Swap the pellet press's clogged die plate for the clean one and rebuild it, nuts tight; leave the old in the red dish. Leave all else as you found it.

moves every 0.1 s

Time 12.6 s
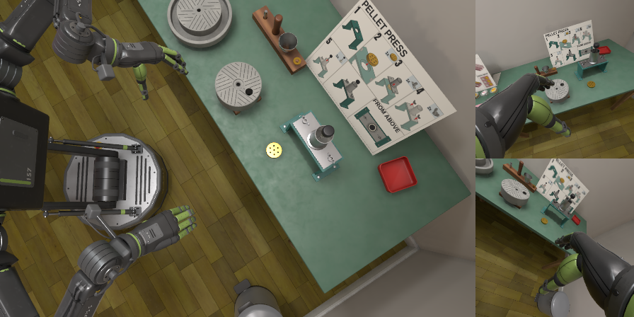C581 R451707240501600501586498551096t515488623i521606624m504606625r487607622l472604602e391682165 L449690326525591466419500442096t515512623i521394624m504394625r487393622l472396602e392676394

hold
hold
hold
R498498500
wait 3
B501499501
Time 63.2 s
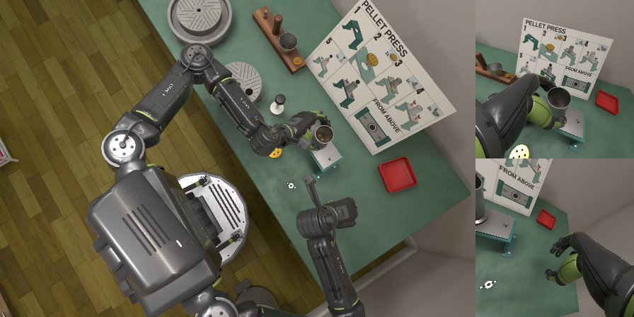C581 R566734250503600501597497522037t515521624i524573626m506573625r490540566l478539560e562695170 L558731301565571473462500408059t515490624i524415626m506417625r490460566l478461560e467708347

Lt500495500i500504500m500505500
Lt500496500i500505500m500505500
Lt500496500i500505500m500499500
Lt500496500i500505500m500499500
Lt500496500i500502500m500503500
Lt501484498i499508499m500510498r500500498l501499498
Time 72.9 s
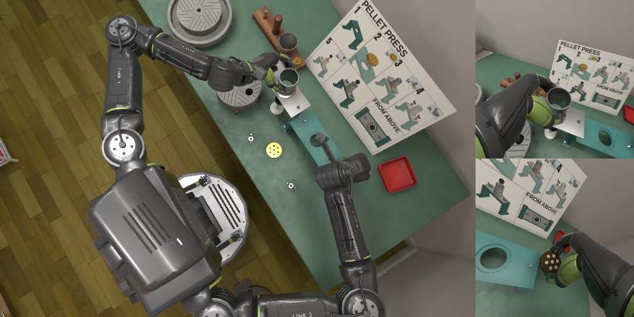C581 R577738280502600500594498535048t515515624i524578625m506578625r490543556l478541551e563685191 L531717338565571473461500408048t515483624i524420626m506421626r489457556l478458551e421697360

R530503465500482499500e498501451
R534504467500482499500e496505458
R539507469500482499500e495508466
R544509477500484499500e496506479
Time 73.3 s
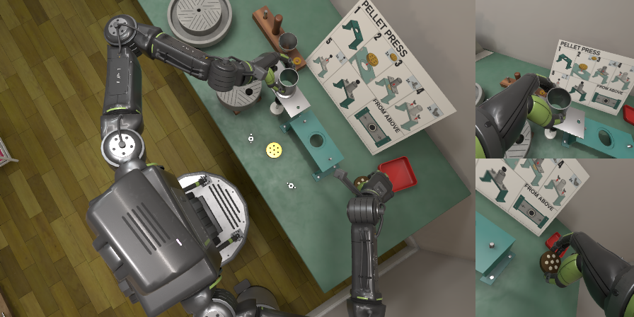C581 R592740266503600501580497560048t515515624i524578625m506578625r490543556l478541551e562686172 L531717338565571473462500408048t515483624i524420626m506421626r489457556l478458551e421697360

R547513488500487499500e500510499
R548514500500491499500e503510515
R547516511500495499500e505511532
R544514518e505513543
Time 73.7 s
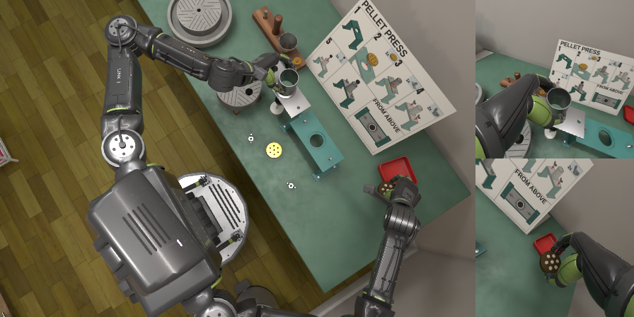C581 R616748264504600502568496573048t515515624i524578625m506578625r490543556l478541551e563691177 L531717338565571473462500408048t515483624i524420626m506421626r489457556l478458551e421697360

R541513520500499499500e502515549
R536513519e499517554 L498497499
R529509516e496515554
R520507512e492511546
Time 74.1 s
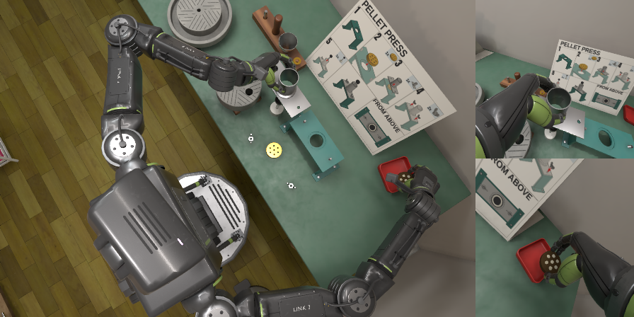C581 R633754272504600502568496574048t515515624i524578625m506578625r490543556l478541551e563697199 L531717339565571473462500408048t515483624i524420626m506421626r489457556l478458551e421697360

R508503506
hold
hold
hold
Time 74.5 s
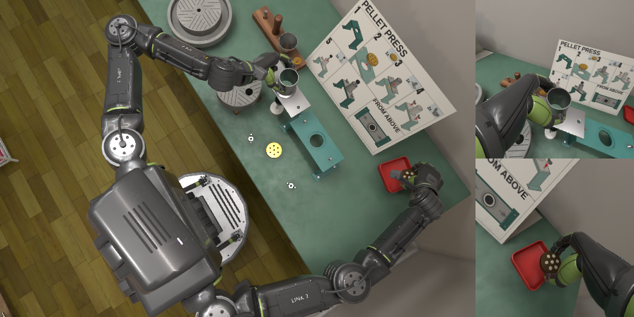C581 R636755274505600502568495574048t515515624i524578625m506578625r490543556l478541551e561698205 L531717338565571473462500408048t515483624i524420626m506421626r489457556l478458551e421697360

hold
hold
R497498500
hold
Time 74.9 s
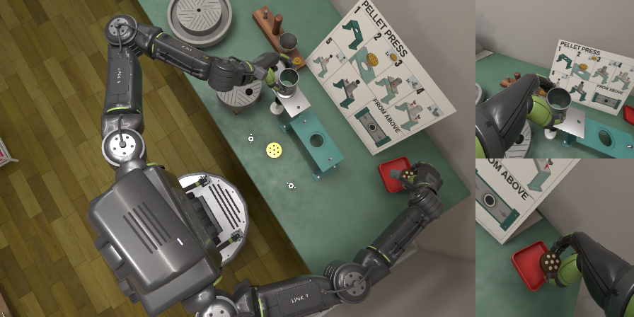C581 R635755275505600502568495574048t515515624i524578625m506578625r490543556l478541551e561698205 L531717339565571473462500408048t515483624i524420626m506421626r489457556l478458551e421697360

hold
R496504502501498499500
R494511506502495497500
R493519507502494497500
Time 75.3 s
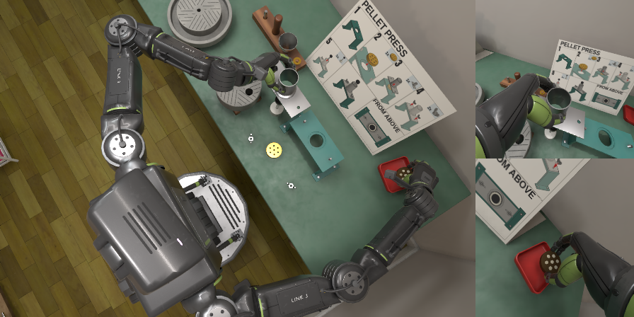C581 R634759277507600504564492577048t515515624i524578625m506578625r490543556l478541551e561701205 L531717338565571473462500408048t515483624i524420626m506421626r489457556l478458551e421697360

R495521505502495497500
R496520502501497498500
R497515500
R497507499
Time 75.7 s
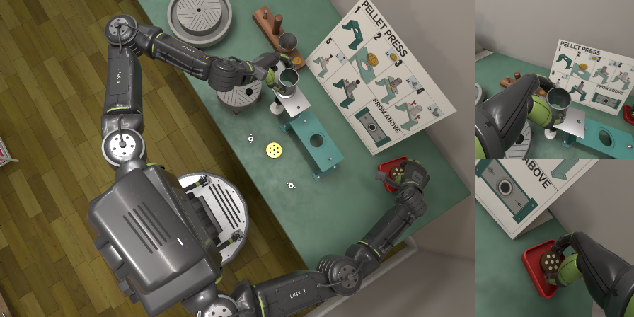C581 R634768278509599505561490579048t515515624i524578625m506578625r490543556l478541551e559706207 L531717339565571473462500408048t515483624i524420626m506421626r489457556l478458551e421697360

R498501498 Lt503467491m500517495
hold
hold
hold
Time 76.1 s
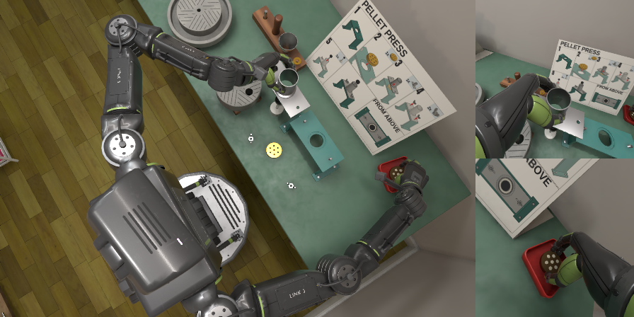C581 R634768278509599505561490579048t515515624i524578625m506578625r490543556l478541551e559707207 L531717338565571473462500408048t514483624i524421626m506421626r489457556l478458551e421697360

hold
Rt500517497m501492498r499500500l500501500
R498496498 Lt506467490i498517497
hold
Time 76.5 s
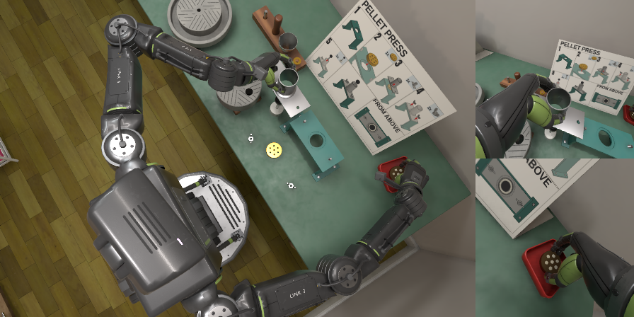C581 R634768278509599505561490579048t515515624i524578625m507578625r490543556l478542551e559707207 L531717339565571473462500408048t514483624i524421626m506421626r489457556l478458551e421697360

R499497498
hold
hold
R498499498
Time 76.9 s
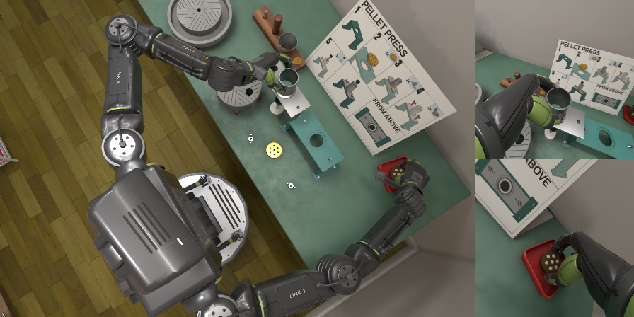C581 R634768278509599505561490579048t514515624i524577625m507578625r490543556l478542551e559707207 L531717339565571473462500408048t515484624i523421625m506421626r489457556l478458551e421697360

R498501498
R498502498
R498502499
R498502499
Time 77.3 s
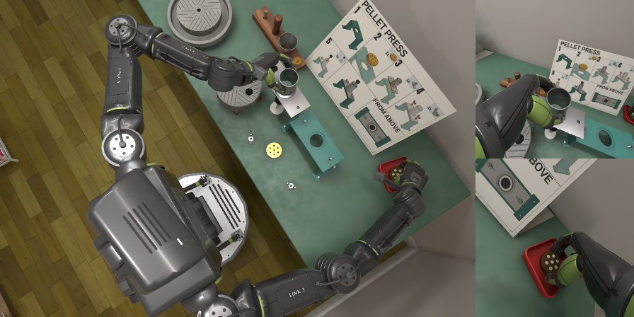C581 R634769278509599505561490579048t514515624i524577625m507578625r490543556l478542551e559708208 L531717338565571473462500408048t515484624i523421625m506421626r489457556l478458551e421697360

R498503498
R498497498t503518497
hold
hold
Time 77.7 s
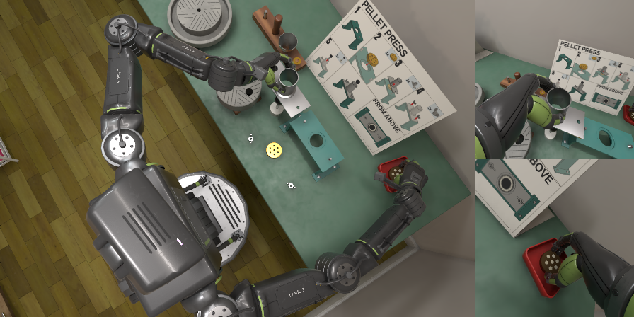C581 R634769278509599505561491579048t515515624i524577625m507578625r490543556l478542551e559708208 L531717339565571473462500408048t515484624i523421625m506421626r489457556l478458551e421697360

hold
hold
hold
Rt501512499i499494499m500494499
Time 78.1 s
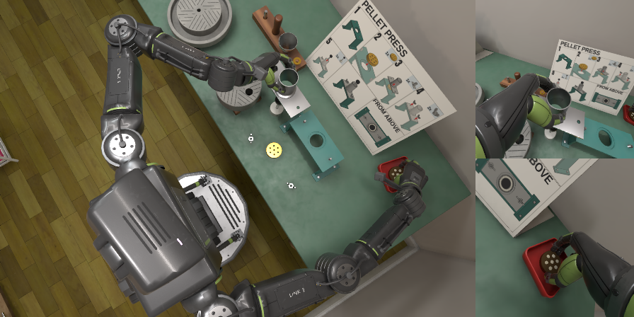C581 R634769278509599505561490579048t515515624i524578625m507578625r490543556l478542551e559708208 L531717338565571473462500408048t515484624i523421625m506421626r489457556l478458551e421697360

Rt500503500i500498500m500499500
Rt500498500i500502500m500502500
Rt500497500i500504500m500504500
Rt500496500i500505500m500505500
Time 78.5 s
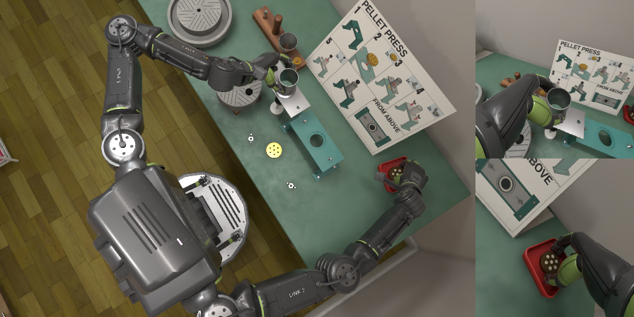C581 R634769278509599505561490579053t515512624i524580626m507581625r490543556l478542551e559708208 L531717338565571473462500408048t515484624i523421625m506421626r489457556l478458551e421697360

hold
R498496498r500498504l501498503
R498484498i499501500r500499504l500499503
R498472498r500498507l500499504
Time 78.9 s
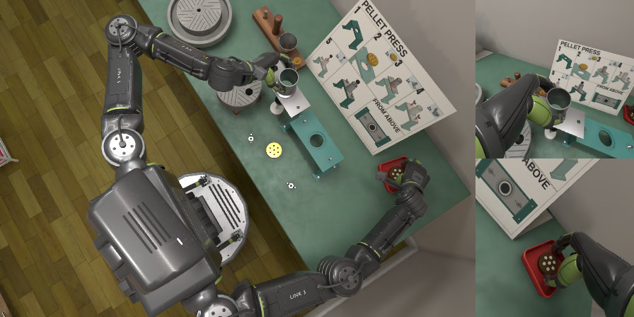C581 R634765278509599505561490579059t515510624i524583626m507583625r490541559l478541554e560706206 L531717339565571473462500408048t515484624i523421625m506421626r489457556l478458551e421697360

R495468497501501501500
R488472495502502501500r500500503l501498504
R478482491503505501500r500500502
R467491487504507503500r500500502l501499503e504487457
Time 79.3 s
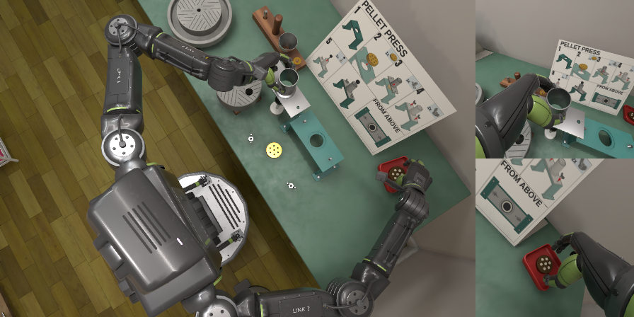C581 R629756276509599507564489576059t515510624i524584626m507583625r490541564l478539558e563700194 L531717339565571473461500408048t515484624i523421625m506421626r489457556l478458551e421697360

R456497484506509504500e501490454
R450499483508510504500r500500501e498496455
R447500482508511505500e495500459
R446501482507511506500
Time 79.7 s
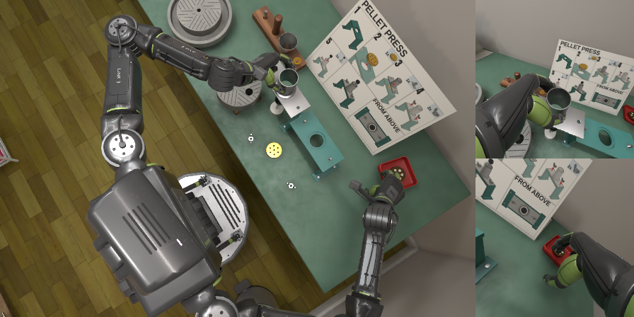C581 R605755268504598518577486562059t515510624i524584626m507583625r490540566l479539559e562697174 L531717338565571473462500408048t515484624i523421625m506421626r489457556l478458551e421697360

R446500482507511505500
R446500482508511505500
R447500482508511505500
R447501482507511505500e490510478
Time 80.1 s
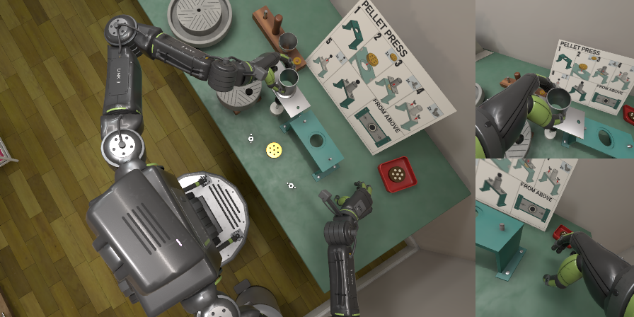C581 R581756260501596529587485547059t515510624i524584626m507583625r490540566l479539559e557701159 L531717338565571473462500408048t515484624i523421625m506421626r489457556l478458551e421697360

R446501484507511505500e492508485
R446501488508512505500
R446503498508513506500
R447503508509514506500
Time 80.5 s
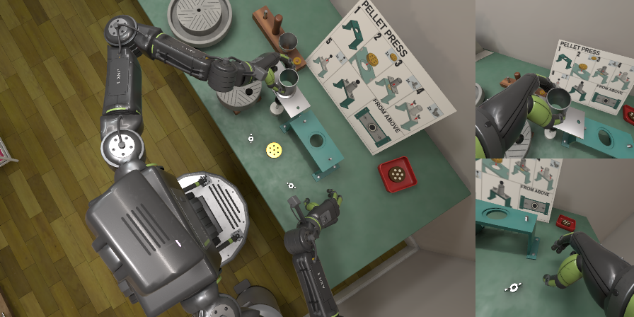C581 R558756258501592540595487528059t515510624i524584626m507583625r490540566l479539559e555707156 L531717338565571473462500408048t515484624i523421625m506421626r489457556l478458551e421697360

R450503521509514506500e507531543
R455504531509514506500e505535558
R460504538509513505500e499537567
R463504542508513505500e492536569 Lt506467491m499517494
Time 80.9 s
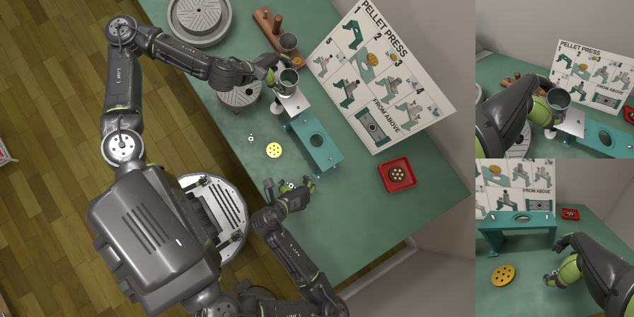C581 R540758272503585552600493506059t515510624i524584626m507583625r490540566l479539559e556722179 L531718339565571473462500408048t515484624i523421625m506421625r489457556l478458551e421697360

R465505542508513505500e484533567
R466505541508512504500e478529562
R472507533506509503500e478522547
R480507524504506503500e481515532
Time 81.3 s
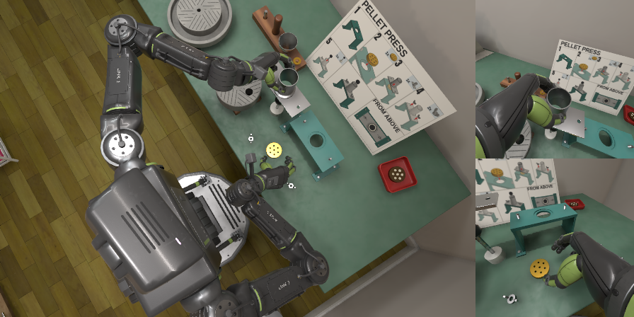C581 R527760289507580560599499489059t515510624i524584626m507583625r490540566l479539559e547735205 L530717339565571473462500408048t517484624i523421625m505422625r489457556l478458551e421697360

R489505512502503502500e489508516
R497501502501501500500e497502505 Lt503466490m501516495
hold
hold
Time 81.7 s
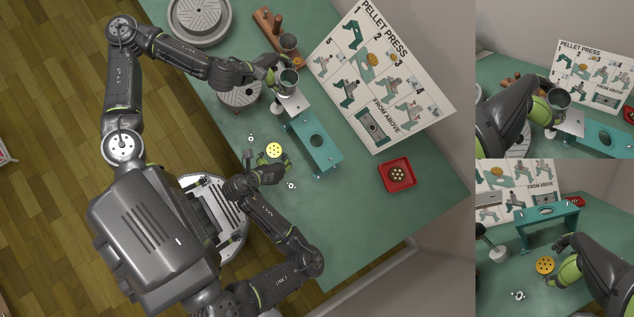C581 R525761291508579561599500487059t515510624i524584626m507583625r490540566l479539559e545737209 L531717338565571473462500408048t516484624i523421625m505421625r489457556l478458551e422697360

hold
hold
R500499499
R501500499
hold
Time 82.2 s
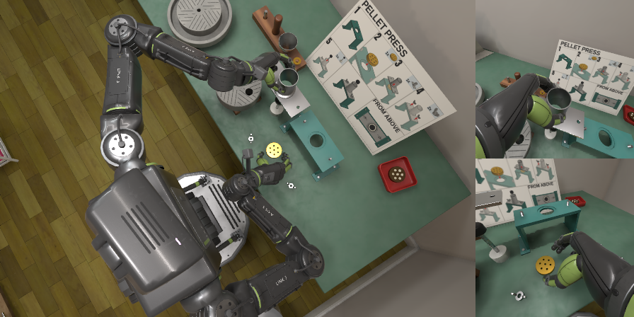C581 R525761291508579560599500487059t515510624i524584626m507583625r490540566l479539559e545736209 L531717339565571473462500408048t516484624i523421625m505421625r489457556l478458551e421697360

Lt503467490i499517497
hold
hold
Rm499500500
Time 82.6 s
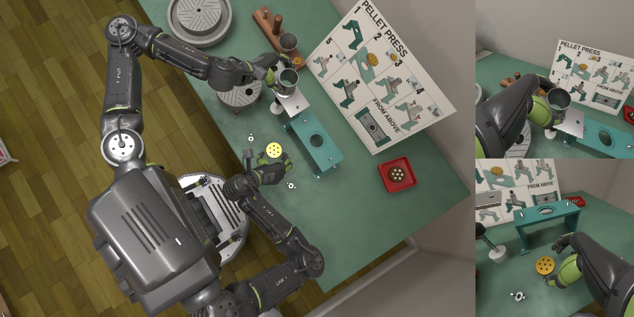C581 R525762291508579560599500487059t515510624i524584626m507583625r490540566l479539559e545737208 L531717339565571473462500408048t514484624i523421625m506421625r489457556l478458551e421697360

Rt500496501i498506501m499491498
Rt500488501i496514501m498473483
Rt500482500i494518499m499465464
Rt500483498i494514497m501473455
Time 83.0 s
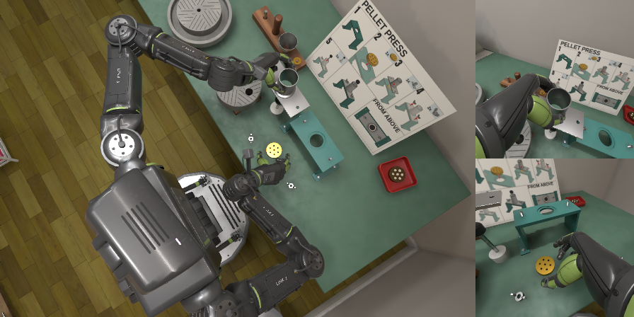C581 R525762291508579560599500487064t515498625i520598626m505556607r490540566l479539559e545737208 L531717339565571473462500408048t514484624i523421625m506421625r489457556l478458551e421697360

hold
hold
Rm500499496
hold
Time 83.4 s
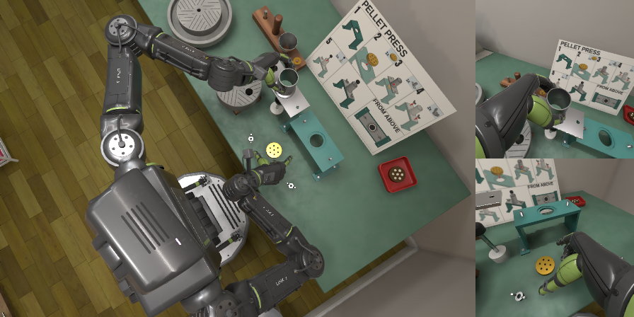C581 R525762291508579560599500487072t515488623i516605624m506544576r490540566l479539559e545737208 L531717339565571473462500408048t514484624i523421625m506421625r489457556l478458551e421697360

R500501502t500510501i499485501m500500499
R502506508t500511501i499483501
R503512512t500514501i500486501
R503514511t500512500
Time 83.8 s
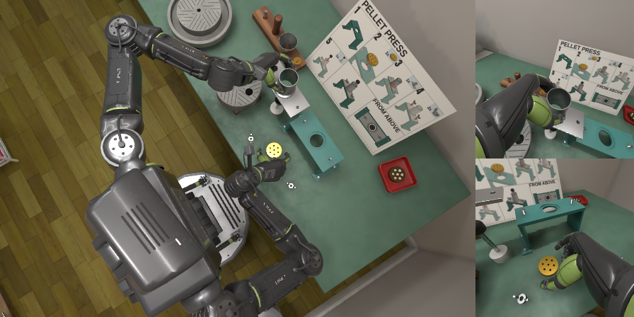C581 R526765295508579560599500487052t515500624i515589625m506544575r490540566l479539559e544737210 L531717339565571473462500408048t514484624i523421625m506421625r489457556l478458551e421697360

R502515507t500507501i500492501m500500499
R501514502t500503500i500498500
R500510499t500508500i500494500e499501499
Rt501520498i501484498m500500497r500500497l500501498
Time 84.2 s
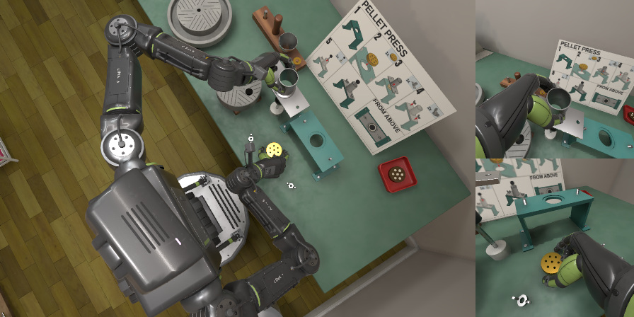C581 R527771297508579560599500487041t515508625i515583626m506544574r490540566l479539559e542739210 L531717339565571473462500408048t514484624i523421625m506421625r489457556l478458551e421697360

R500500499t500501500i500499500m500500501r500500501l500500501
Rt500494500i500507500m500500501r500500501l500500501
Rt500492500i500509500
Rt500496500i500505500
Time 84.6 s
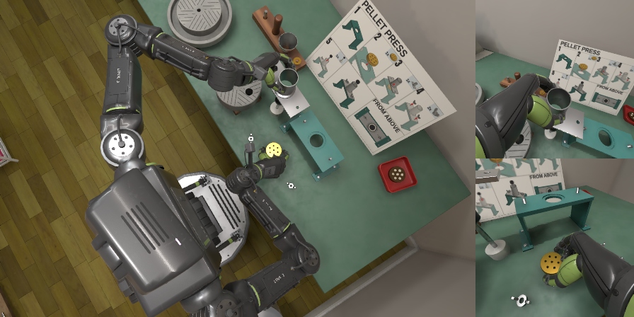C581 R527771297508579561599500487041t515509625i515585626m506544574r490540566l478539560e542739210 L531717339565571473462500408048t514484624i523421625m506421625r489457556l478458551e421697360

Ri500501500
hold
R499500499t500501500i500499500
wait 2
R500500498 Lt505466491m500516496
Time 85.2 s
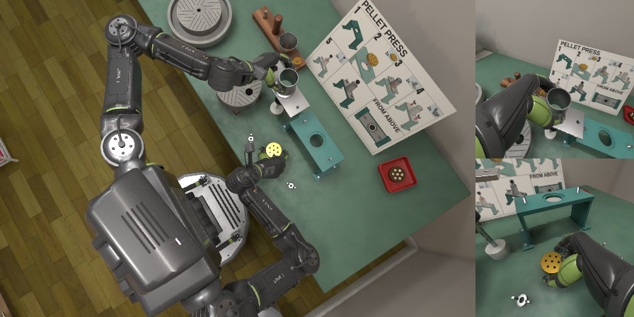C581 R527772297508579560599500487042t515508625i515586626m506544574r490540566l478539560e542739210 L531717339565571473462500408048t514484624i523421625m506421625r489457556l478458551e421697360

hold
hold
hold
hold
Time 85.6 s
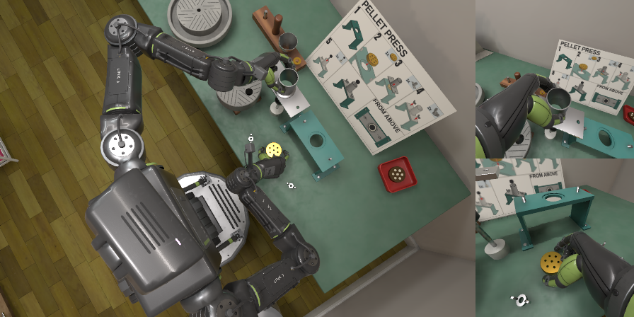C581 R527772297508579561599500487042t515508625i515586626m506544574r490540566l478539560e542739210 L531717339565571473462500408048t514484624i523421625m505421625r489457556l478458551e421697360

hold
hold
R499500499
hold
hold
Rt499500499
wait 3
Rt499506500i500497499
hold
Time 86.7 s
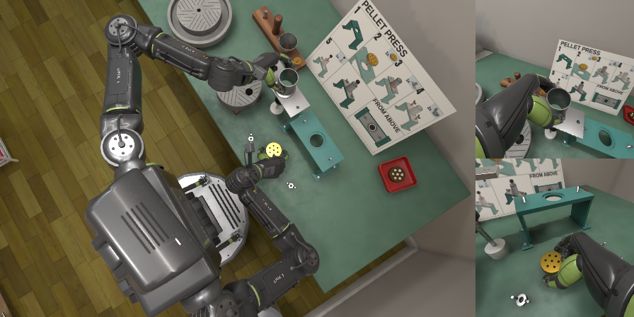C581 R527772297508579561599500487041t516509624i515585626m506544574r490540566l478539560e542739210 L531717339565571473462500408048t514484624i523421625m505421625r489457556l478458551e421697360

R500499499500500499500i500495500
Rt499505500i500494500
hold
Ri499500500
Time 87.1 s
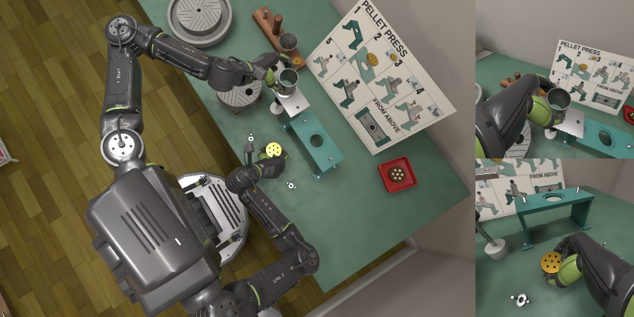C581 R527772297508579560599499487034t516513624i515580625m506544574r490540566l478539560e542739210 L531717339565571473462500408048t514484624i523421625m505421625r489457556l478458551e421697360

Ri500496500
Rt500511499i501488499m500500498r500500498l501500498
Rt500519498i502480497m500500497r500500497
Rt500521497i502479496m500500497l501500497
Rt500523496i502478496m500500497r500500497
Ri502477496m500500497r500500497l501500497
Rm500500497
